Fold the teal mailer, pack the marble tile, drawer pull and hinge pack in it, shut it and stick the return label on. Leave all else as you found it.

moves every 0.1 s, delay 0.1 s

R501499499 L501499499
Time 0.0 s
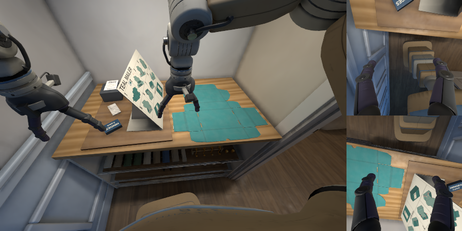C547 R505579327500600500403500477126t500426646i500574647e555496304 L429569296500600500597500523126t500575646i500426647e396487252 E487547

B499497498
B497489494
B493477488
B489466481
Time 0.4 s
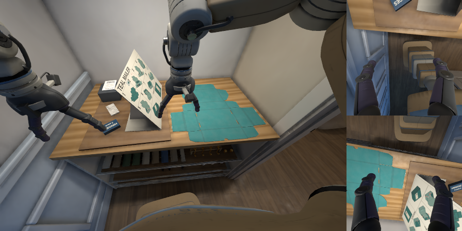C547 R506579327501600500403501477126t500426646i500574647e555496304 L429570297501600500597499523126t500575646i500426647e396488252 E487547

B486457476
B484450472
B483445470
B482441468
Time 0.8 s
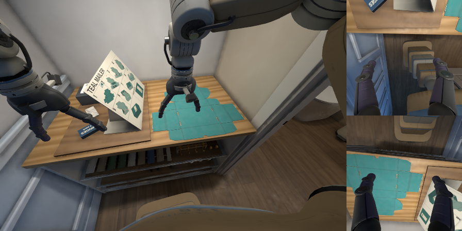C547 R506579327500600500403500477126t500426646i500574647e552496305 L429569296500600500597500523126t500575646i500426647e393487251 E487547

B481440467
B482443468
B483447470
B485453474
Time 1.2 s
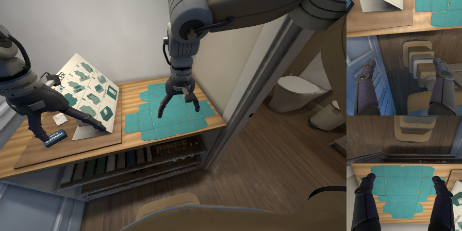C547 R505579327500600500403500477126t500426646i500574647e550496305 L429569296500600500597500523126t500575646i500426647e392487251 E487547

B488462479
B491471484
B494482490
hold
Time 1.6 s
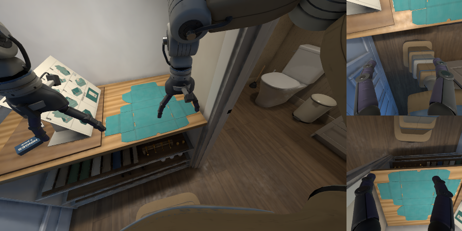C547 R505579327500600500403500477126t500426646i500574647e552496304 L428569297500600500597500523126t500575646i500426647e394488252 E487547

hold
hold
hold
hold
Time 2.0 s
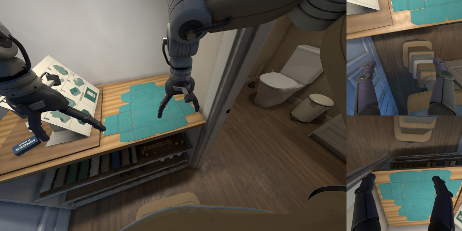C547 R505579327501600500403500477126t500426646i500574647e555496304 L429569297500600500597500523126t500575646i500426647e397488253 E487547

hold
hold
hold
R501500499 L501500499
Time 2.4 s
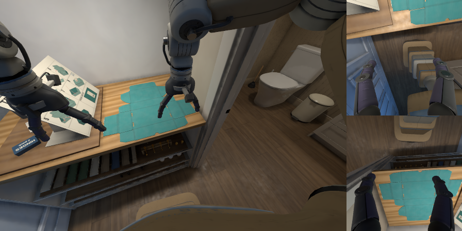C547 R505579327500600500403500477126t500426646i500574647e555496304 L429569297500600500597500523126t500575646i500426647e396488252 E487547

R501504499e499512505 L501504499e498511506
R501511499e500524509 L501511499e495522509
R501519499e500532511 L501518499e494530510
R501525499e500537511 L501524499e494534511
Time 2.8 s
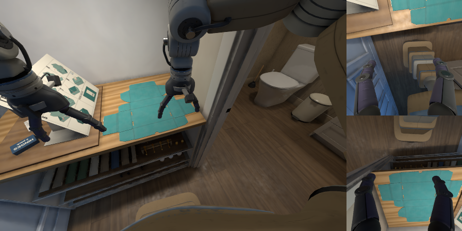C547 R505579327500600500403500477126t500426646i500574647e555497306 L429570296500600500597500523126t500575646i500426647e395489254 E487547

R501526499e499537510 L501526499e494535511
R501522499e499532507 L501523498e496532509
R501520499e499527505 L501520498e497529508
R501518498e498523503 L501518499e499526507
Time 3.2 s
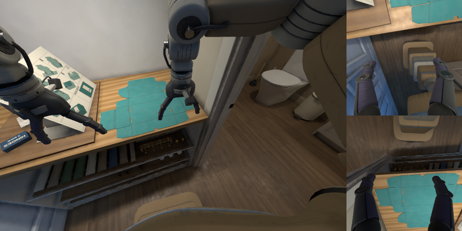C547 R506580326500600500403500477126t500426646i500574647e556502309 L429571295500600500597500523126t500575646i500426647e392493256 E487547

R501520498e498523502 L501519499e499526506
R501519499e499522502 L501519499e500524504
R501520499e499523502 L501520499e500524504
R501519499e499521502 L501519499e500522503
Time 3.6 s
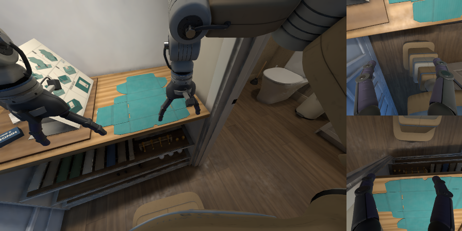C547 R506580324500600500403500477126t500426646i500574647e556503309 L429571294500600500597500523126t500575646i500426647e391495257 E487547

R501517499e499519501 L501516498e500520502
R501510499e499515500 L501510498e502515500
hold
hold
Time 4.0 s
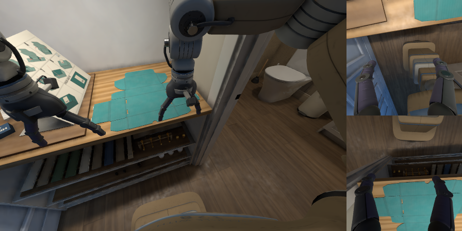C547 R506578323500600500403500477126t500426646i500574647e557502308 L430569293500600500597500523126t500575646i500426647e391495256 E487547

hold
hold
hold
E504498
E521489
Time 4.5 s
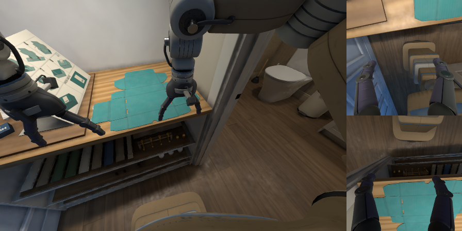C547 R506578323500600500403500477126t500426646i500574647e557503308 L430569293500600500597500523126t500575646i500426647e391495256 E487547

E543478
E557471
E550475
hold
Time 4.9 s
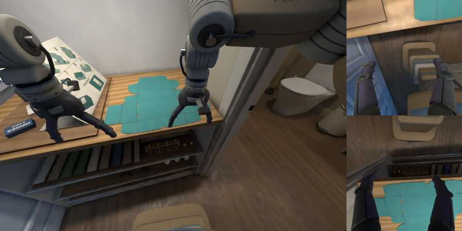C543 R519580321500600500400500491126t500426646i500574647e567504299 L439570301500600500600500510126t500575646i500426647e396497269 E495543

hold
hold
hold
hold
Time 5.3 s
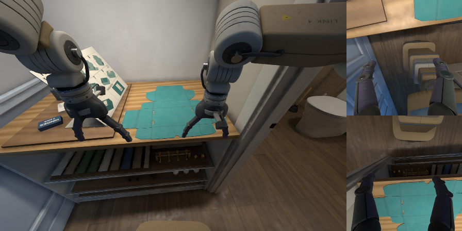C540 R528581318500600500400500501126t500426646i500574647e574505291 L447571306500600500600500499126t500575646i500426647e401498279 E501540

hold
R501499500500498500500t500501500i500499500 L501499501501500500500t500499500i500501500
R502499507502489497500t500512500i500488500e490490495 L503501514505500499500t500488500i500512500e504498500
R503500516505478495500e480481489 L505504530510501498500e505495499
R504500524506470493500t500510499i500489499e475480486 L506506544516501497500t500489500i500511500e504500502
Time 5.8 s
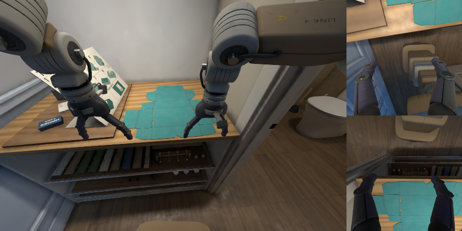C540 R529581320503600502400503491117t500433647i500567647e572504290 L447572311501600504600499499118t500567647i500433647e401497279 E501540

R506500528507466492500t500507499i500490499e476488490 L507508554520501496500t500493500i500510500e503508508
R506500529508464491500t500506500i500489500e483496496 L508509559521501496500t500494500i500511500
R506500529508463491500t500506500i500488500e489501500 L509509560521501496500t500495500i500511500
R506500529508463491500t500506500i500488500e493501500 L509509560521500496500t500495500i500511500
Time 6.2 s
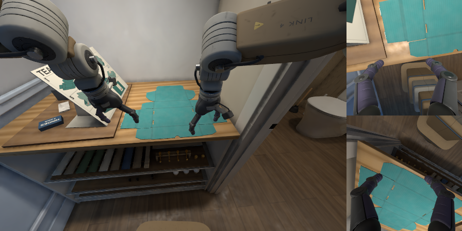C540 R531582333511598515419518445094t500443646i500553647e564498285 L450576335506595530600495496094t500557646i500446647e403499282 E501540

R507500528507464491500t500507500i500488500e496501500 L509509559520499496500t500493500i500511500
R507500528507463491500t500508500i500488500e501502501 L509509560518498496500t500492500i500511500
R507500528508463491500t500508500i500495500e507506505 L509509560517498496500t500492500i500511500
R507500529507464491500t500508500i500495500e511511509 L509510559517498496500t500492500i500505500
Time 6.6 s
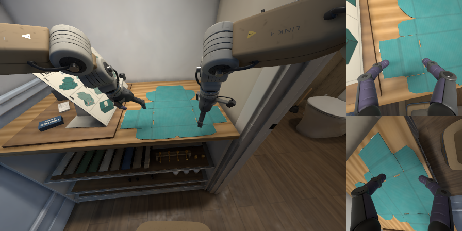C540 R533582346511595531461532414071t500451646i500539647e562498285 L454580361510584553599491496073t500549646i500459647e406507288 E501540

R507500529507464489500t500508500i500496500e509513510 L508513556516497497500t500492500i500504500
R506501529507465486500t500508500e504515510 L505519543511498498500t500492500
R506501530507466483500t500503500i500494499e500517511 L502524530507499498500t500501499i500503499
R506500530506468482500t500510499i500482497e498518511 L500526519t500494499i500513498
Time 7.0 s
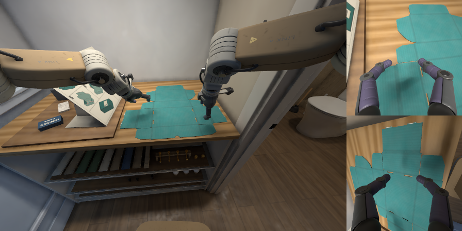C540 R536582359508589544516543411057t500461646i500535647e565502288 L456587382511574567599488497059t500539646i500464647e413517295 E501540

R506500529506468481500t500503500i500496500e496516509 L500525513t500496500i500501500
R507501530506467480500i500505501e498517508 L500516507t500491499i500509498
R507501530507468481500e502518509 Lt500499500i500494501
R507500530507468481500e505519509
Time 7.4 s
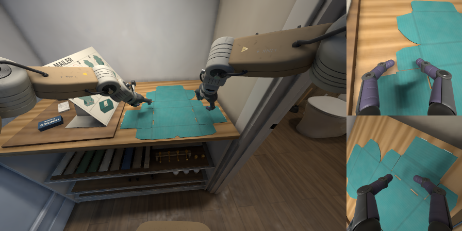C540 R538583373509583555565537434049t500465646i500531646e565508292 L456596388511572568599487497046t500534646i500471646e416525298 E501540

R507500530507468480500e506520509 L501498498
R507502531506467480500e507523509
R507505530506469482500e505523509 Li500499500
R505514527505477486500e499528508
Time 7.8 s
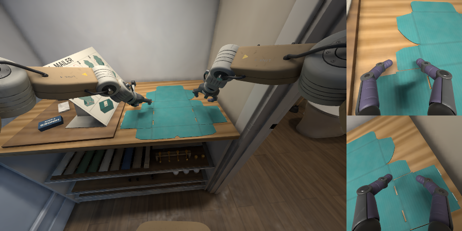C540 R541584387503576565595518475053t500465646i500535647e567516295 L456596388512572568599487497054t500535646i500465647e415525298 E501540

R502522523504487492500e490535509
R499526517502494497500e486538508
R499524512
R499514505
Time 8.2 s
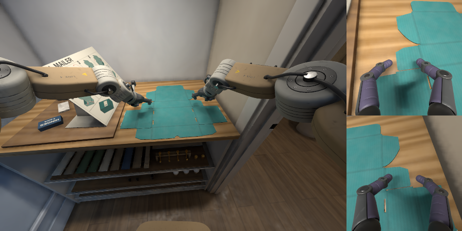C540 R541594397499573568599508493053t500465646i500535647e565528298 L456596387512572568599487497054t500536646i500465647e415525298 E501540

hold
hold
hold
hold
hold
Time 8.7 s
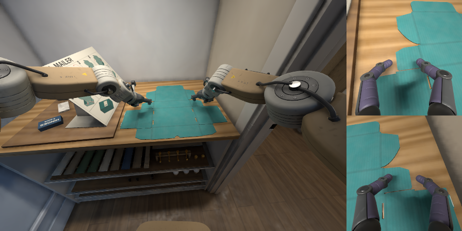C540 R541596398499573568599508493053t500465646i500535647e562533299 L456596387512572568599487497054t500536646i500465647e415525298 E501540

R501499496
R502498495 L501497497
R502498495
hold
hold
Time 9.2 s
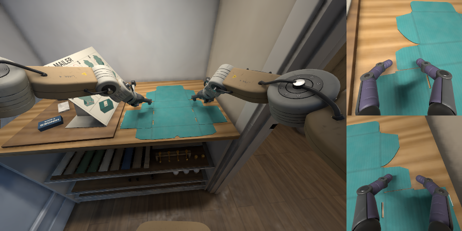C540 R541596397499573568599508493053t500465646i500535647e564532299 L456596387512572568599487497054t500536646i500465647e415525298 E501540

hold
R501499497 L500500499
R501501497 L501502498
R501503497 L501503498
R501505496 L501504497
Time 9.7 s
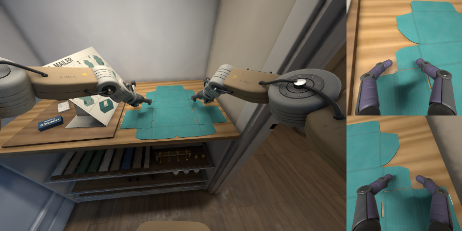C540 R541597397499573568599508493053t500465646i500535647e564532299 L456596387511572568599487497054t500536646i500465647e415525298 E501540

R501505496 L501504497
R500504496 L501504498
R500504497 L501504498
R501505496 L501504498
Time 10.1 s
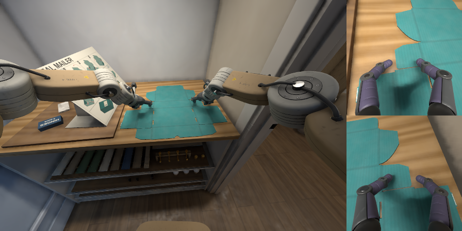C540 R541599397499573569599508493053t500465646i500535647e564533299 L457599387512572568599487497054t500536646i500465647e415527299 E501540

R501498497 L500498499
hold
L500498499
hold
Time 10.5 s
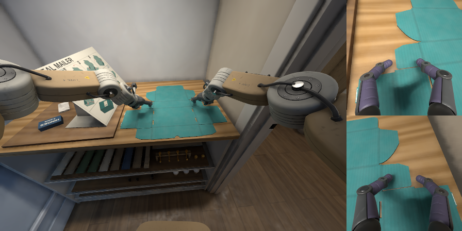C540 R541599397499573568599508493053t500465646i500535647e564533299 L456599387511572568599487497054t500536646i500465647e416527299 E501540

hold
hold
R497499494 L503499493
R494500490 L505500487
R493500483499501501500e506499500 L505500478498496500500
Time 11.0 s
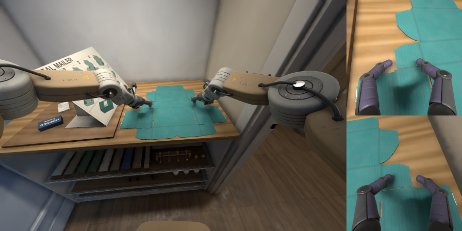C540 R541599396499573568599508493053t500465646i500535647e565533299 L457599386511572568599487497054t500536646i500465647e415526298 E501540

R494500478497502501500e509496499 L505500471496491500500
R498500472495502501500e513494499 L504500466494489499500
R500500467494503502500e517490497 L504500464492488499500
R501500463494503503500 L503500463492487499500
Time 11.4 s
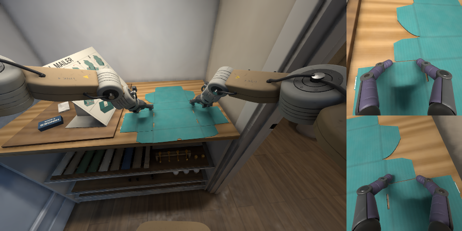C540 R539599389500575566599509491054t500465646i500535647e570529299 L459599375505575566599486508054t500536646i500465647e415523298 E501540

R501500463494504502500 L504500463492487499500
R502500463493504502500 L503500465492487499500
R502500465493504502500 L502500470493489499500
R501500465494503503500 L502500480496493500500
